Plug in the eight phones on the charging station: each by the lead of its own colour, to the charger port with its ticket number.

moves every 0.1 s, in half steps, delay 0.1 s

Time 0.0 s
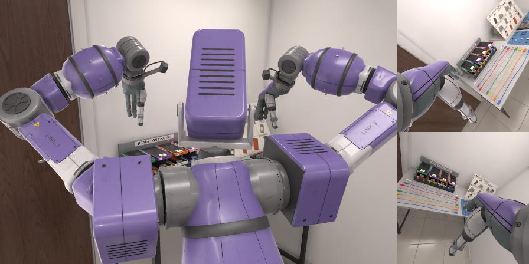C516 R555558482500600500474500597096t515488623i521606624m504606625r487607622e620530415 L453554471500600500525500403096t515512623i521394624m504394625r487393622e403539409

hold
Rm500498500
Ri498500500m500481499r500489501
Ri496500500m500456485r500458494
Ri495500500m502445462r502437467
Rm502460456r503450448
Ri498500500r502479458
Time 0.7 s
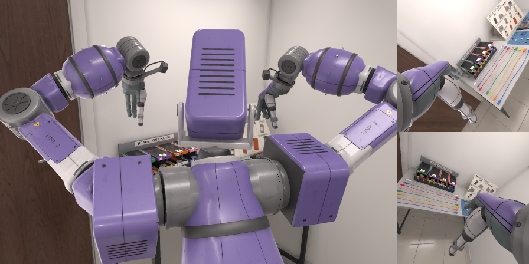C516 R555558482500600500474500597073t515488623i516605624m505547590r489543590e620530415 L453554471500600500525500403096t515512623i521394624m504394625r487393622e403539409

Rr501496480
Rm500499494r500499493
Rm500500495r500500495
Rr500501496 Lm500502500
Li498500500m500519499r500511501
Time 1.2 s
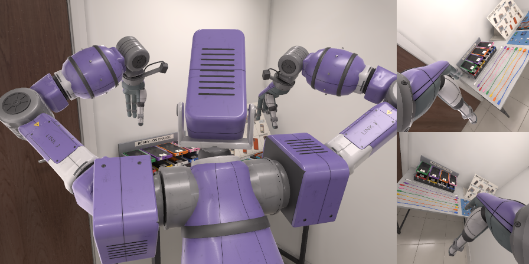C516 R555558482500600500474500597072t515488623i515605624m506544574r490540567e620530415 L453554471500600500525500403096t515512623i521394624m504395625r487394622e403539409

Li496500500m500544485r500542494
Li495500500m501555462r502563467
Lm502540457r503550448
Li498500500m502517469r502523456
Lm501504488r501502478
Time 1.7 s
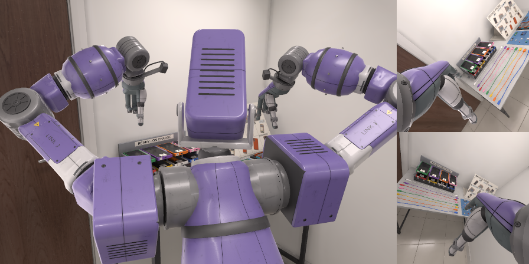C516 R555558482500600500474500597072t515488623i515605624m506543574r490540566e620530415 L453554471500600500525500403071t515512623i516396624m506456582r490460574e403539409

Lm500501494r500500492
Li500501500m500500495
R500498500t500506501i500495501 L500498500t500494501i500506501r500500498
R500494500t500511501i500489501 L500494500t500489501i500511501
R500494500t500512501i500488501 L500494500t500488501i500514498
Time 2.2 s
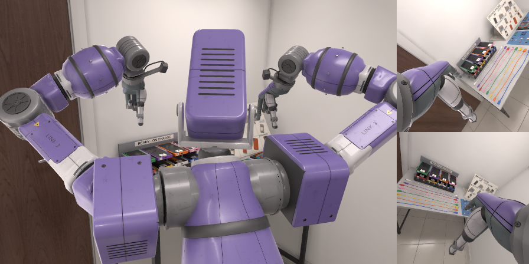C516 R555557482500600500474500597063t515494624i515599625m506543574r490540566e620530415 L453553471500600500525500403062t515506624i515402625m506456574r490460566e403538409

Rt500511499i500487495 Lt500489499i500514492
Rt500510494i500487487 Lt500489493i500514484
R500500500t500512485i500487483 Lt500488485i501511485
Rt501511484i501490488 Lt500490484i501510491
Rt500509488i501490495 Lt501491489i501510498
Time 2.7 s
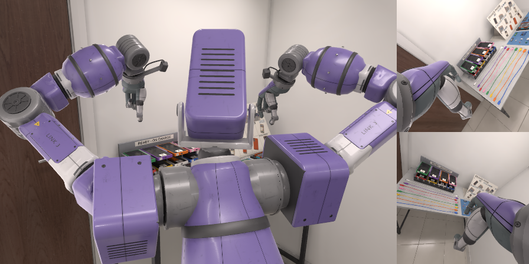C516 R555557482500600500474500597032t516513612i516577609m506543574r490540566e619530415 L453553471500600500525500403031t516487611i516424608m506456574r490460566e403538410

Rt501511495i501490499 Lt501488495
Rt501510499i501495500 Lt501490498
R500496500t501508500i500495500 L500496500t500495499i500502499
R501486498t500498499i501498499e499486496 L501484498t500495498i501509496m500500498r500500498e501504515
R501470498t500504497i502490496m500500498r500500498e500470494 L501468496502500501500t500502500i500502500m500500501r500501500e502500524
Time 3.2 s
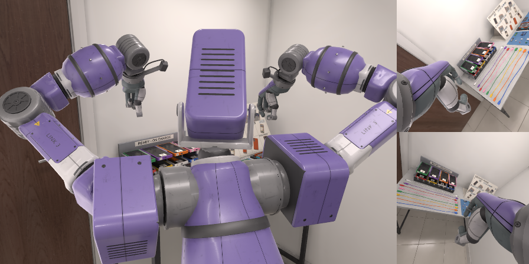C516 R555556482500600500474500597015t517525607i517567608m506543574r490540566e619528414 L454551470500600500525500403014t517475606i517434607m506456573r490460566e403539411

R501456498502500501500t500498500i500499500m501500500r500500499e498458493 L501458498t501499501i500500501m500500501r500500501e505488521
R501446498t500502500m500500501r500500501e497450490 L501448498t500498500i500502500m500500501r500500501e510478520
R501448498t500502500i499499500m500500501r500500501e497448490 L501446498t501489496i502511495m500500497r500499498e511472517
R501454498t501511496i502490495m500500498r500500498e499450491 L501452498t500499500i500499500m500500501r500500499e507470509
R501460498t502517493i503483491m500500497r500500497e499452491 L500460500502500501500i499495502m500500501r500500501e505470504
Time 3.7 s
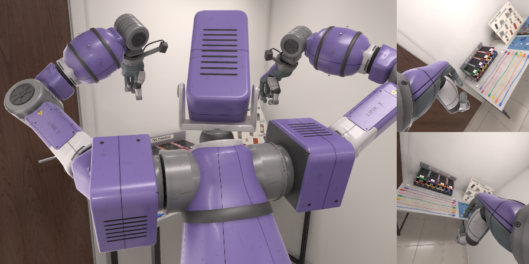C516 R556542482500600501474499597008t517529605i518561606m506543573r490540565e619515412 L454538470500600501525501403004t517468604i519441605m506457573r490460565e406532415

R500460500502500501500t500499501i499505502m500500501r500500501e499452491 L500460500t500504502r500500501e506470502
R500458500r500500502e499450491 L501458498e508468501
R500456500e499448491 L501458498e510466501
R500460500t500496502e497446490 L500460500e509468499
R500462500e497444490 L499462502e511470498
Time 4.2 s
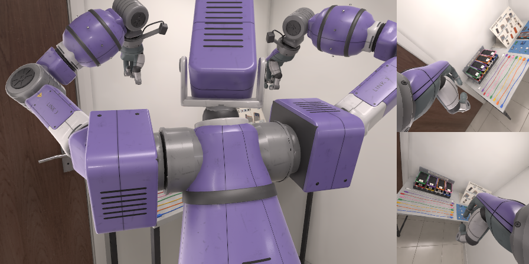C516 R556529481499600502474498597011t517529606i517566608m506543574r490540566e618501409 L454525470500600502525502403012t517472606i517434608m506457574r490460566e408524415

R499470502498500499500e496446492 L499472504e511476498
R499482504e495450496 L500482506498500499500e510484497
R497498508498500499500e497472503 L497500508496500499500e509504505
R498504506498500499500 L498506506e506512508
hold
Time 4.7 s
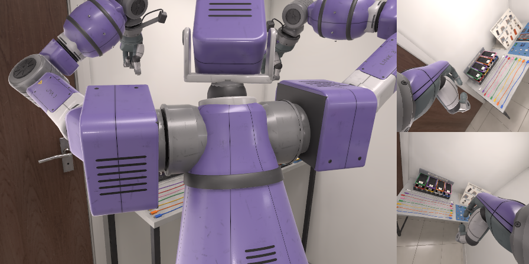C516 R555527483500600499474501597012t517528606i517566608m506543574r490540566e617491409 L453523471500600500525500403012t517472606i517434608m506457574r490460566e410522416

R501496498
hold
hold
B500499500
B501497501
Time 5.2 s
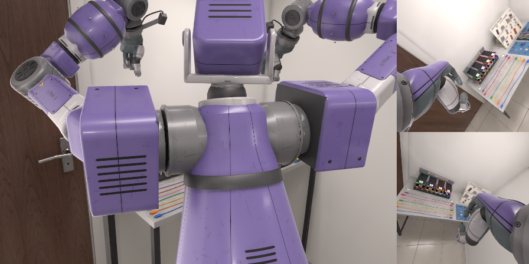C516 R555527482500600500474500597012t517528606i517566608m506543574r490540566e617492409 L453523471500600500525500403012t517472606i517434608m506457574r490460566e410522416

B503495502
B504493503
B505490504
B505488505
B506486506
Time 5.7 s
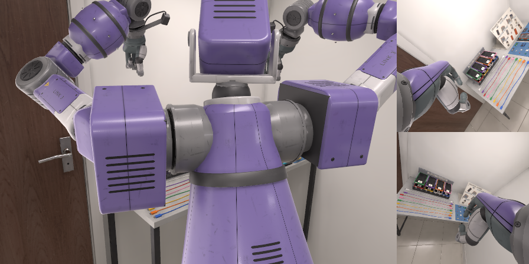C516 R558527487500600500473500596012t517528606i517566608m506543574r490540566e620492413 L456523474500600500527500404012t517472606i517434608m506457574r490460566e413522418

B508483507
B509481508
B510480508
B511478509
B512475510
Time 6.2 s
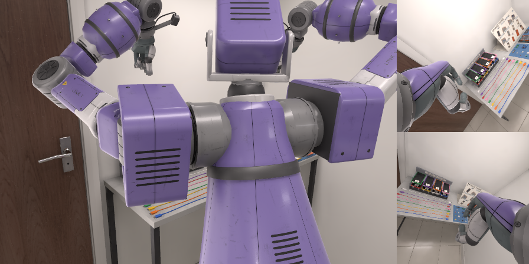C516 R563527495500600500470500595012t517528606i517566608m506543574r490540566e628492424 L461523479500600500529500404012t517472606i517434608m506457574r490460566e421522422

B512473511
B513472511
B514471511
B515470512
B515468513
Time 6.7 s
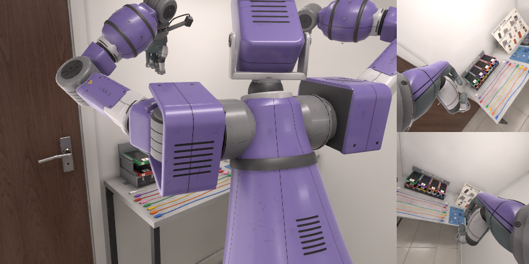C516 R570527508500600500466500594012t517528606i517566608m506543574r490540566e638492440 L470523488500600500534500406012t517472606i517434608m506457574r490460566e432522429

B516466514
B517464515
B517464515
B518464515
B519462515
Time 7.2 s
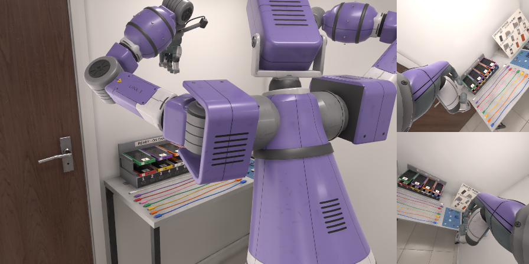C516 R579527525500600500461500592012t517528606i517566608m506543574r490540566e650492461 L479523499500600500539500408012t517472606i517434608m506457574r490460566e444522439

B518462515
B519460516
B519460516
B519460516
B519460517
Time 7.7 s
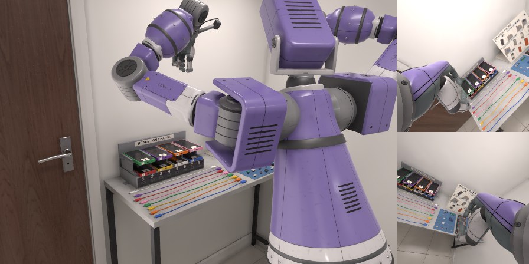C516 R587527544500600500456500590012t517528606i517566608m506543574r490540566e662492484 L490523512500600500544500410012t517472606i517434608m506457574r490460566e458522450

B520460517
B520460516
B519461516
B519460516
B519460516
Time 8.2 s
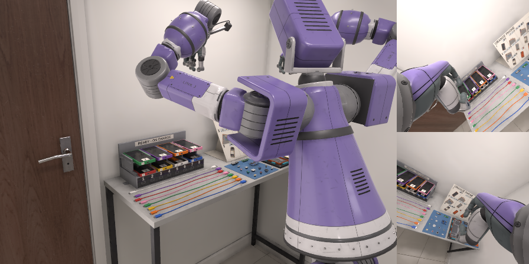C516 R595527566500600500450500586012t517528606i517566608m506543574r490540566e673492509 L499523528500600500550500413012t517472606i517434608m506457574r490460566e471522462

B518461516
R501500503 B517463515
B518463515
B517465514
B517466514
